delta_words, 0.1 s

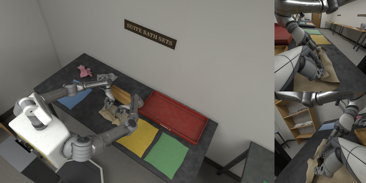R -97 1381 845, -42 65 -63, -83 0 55, 21, tips 14 25 134, 16 77 135, 7 47 80, -11 44 71. L -204 1383 939, -37 74 -56, -83 0 55, 0, tips 18 -44 133, 20 -59 134, 7 -49 67, -11 -47 60. Base. Camera 1433, 4 77 64, 100 -6 0

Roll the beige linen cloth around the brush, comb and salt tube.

R right 7 up 3 away 7 tipaway 2 tipright 1 open 1t500500500i500500500m500500500r500500500 L right 0t502483493i501516493m500500500r500500500 B500500500
